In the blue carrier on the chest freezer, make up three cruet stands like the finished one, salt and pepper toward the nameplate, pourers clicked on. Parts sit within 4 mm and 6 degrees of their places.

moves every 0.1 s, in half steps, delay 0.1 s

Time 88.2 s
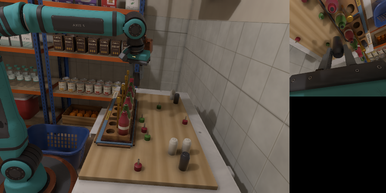C524 R495563450513595530409500541030

R414476431500596500500
R424496438500586500500
R438512450500570500500
R460536467498546499500
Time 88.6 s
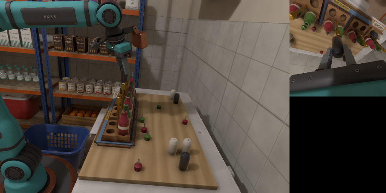C524 R481557439527594519443499582030

R477560483498526499500
R487584494
R494598498
R496604498
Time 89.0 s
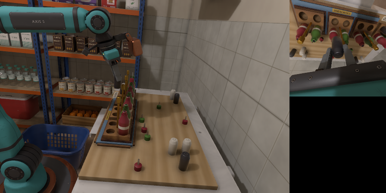C524 R476565434530594513461500592030

R498606499
R497602501
R497596501
R497576501
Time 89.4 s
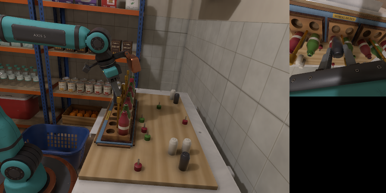C524 R476580434530594513462500592030

R496554500
R496530500
hold
hold
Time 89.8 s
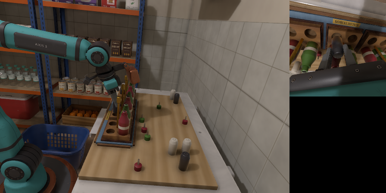C524 R476593434530594513462500592030

R498498499
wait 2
R498500499
R499504502
R499510502
